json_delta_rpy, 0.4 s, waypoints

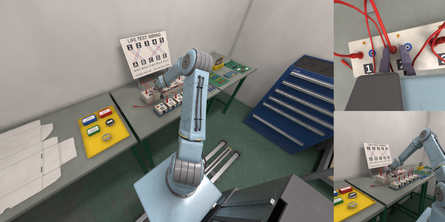R 665 -240 945, 71 -1 -70, -1 -100 0, 21. Base. Camera 4 137 1497, 54 -40 -74, -60 -80 0

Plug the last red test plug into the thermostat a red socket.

{"arm": {"position": {"x": -21.8, "y": 23.6, "z": 149.3}, "rotation": {"roll": 8.7, "pitch": 1.1, "yaw": -6.1}}, "base": {"forward": 0.0, "left": -0.2, "turn_left": 0.0}}
